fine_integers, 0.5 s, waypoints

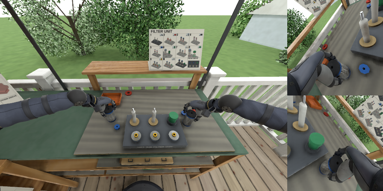R 497 -261 934, 0 0 -100, 87 50 0, 56, tips 15 12 125, 24 82 126, 6 82 126, -10 43 56, -22 41 51. L 502 241 932, 0 0 -100, -87 50 0, 55, tips 15 -12 125, 25 -82 126, 6 -82 125, -10 -43 56, -22 -42 51. Base. Head 3 42. Camera 134 4 1409, 74 4 -67, 5 -100 0
49730,-26122,93419,-15710,-27189,27,5553,1467,1169,12455,2405,8217,12566,629,8228,12576,-1046,4315,5586,-2174,4147,5117,50173,24069,93225,-15740,27181,29,5537,1519,-1200,12453,2464,-8238,12562,597,-8238,12535,-1015,-4330,5582,-2179,-4153,5116,0,0,0,510,7321

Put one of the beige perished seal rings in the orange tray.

51830,-28017,98419,-16910,-24916,-1356,6854,1509,476,12464,2405,8866,12569,627,8738,12575,-1037,4117,6298,-2153,3976,5698,50275,22072,99225,-14726,28552,-555,6809,1514,-474,12441,2365,-8887,12565,594,-8752,12534,-1002,-4135,6387,-2151,-3978,5675,0,2,-11,513,7319
